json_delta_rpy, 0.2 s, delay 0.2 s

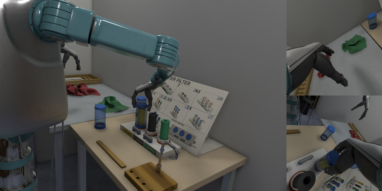R 486 -240 134, 0 0 -100, -3 100 0, 62, tips 15 8 125, 21 85 126, 4 85 126. L 459 237 247, 0 0 -100, -100 0 0, 96, tips 15 12 123, 21 -106 124, 4 -106 125. Base. Camera -364 -775 480, 81 51 -28, 55 -83 7

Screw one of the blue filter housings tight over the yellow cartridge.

{"right": {"position": {"x": -0.6, "y": -0.1, "z": -0.6}, "rotation": {"roll": -0.1, "pitch": 0.3, "yaw": 25.1}}}
